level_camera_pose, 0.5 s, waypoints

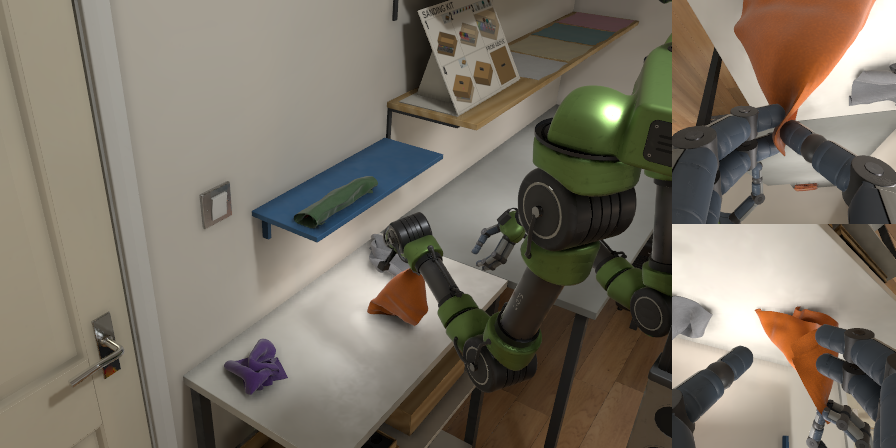R 384 922 1445, -62 78 -2, 12 7 -99, 44, tips 0 -31 145, 12 30 146, -12 30 146. L 207 898 1370, 38 82 43, -64 -10 76, 0, tips 0 6 143, 12 -8 145, -12 -7 145. Camera 1093, 1 50 87, 100 -1 0
R596731611438578498512507401044t500500500i500500500m500500500 L552725593538582543436490576000t500500500i500500500m500500500

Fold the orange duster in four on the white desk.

R596730611439579498512507401044i500499500 L549736578537583542436490576000t500494498i500505498m500505498
